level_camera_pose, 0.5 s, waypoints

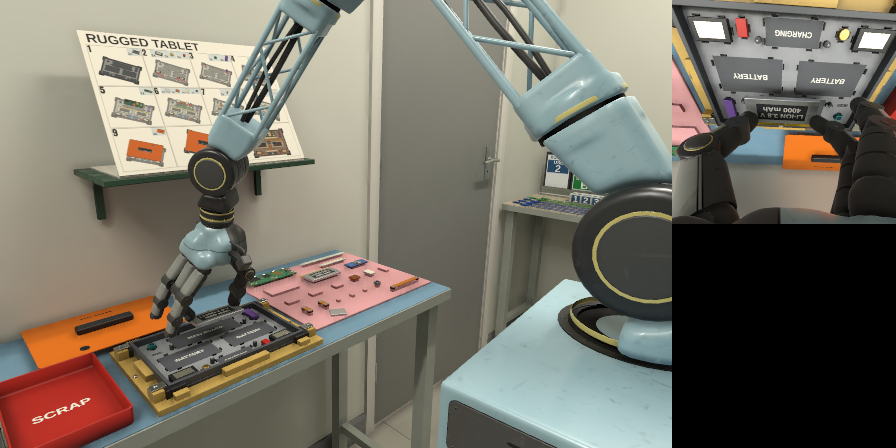R -240 373 816, -15 97 16, -74 0 -68, 70, tips 0 -48 176, 30 95 176, 0 46 178, -30 96 176. Base. Camera 461, 0 25 97, 100 0 0
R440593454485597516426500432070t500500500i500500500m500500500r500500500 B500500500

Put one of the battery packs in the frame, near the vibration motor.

R433597436486598514426499432056t500507499i500500499m500489498
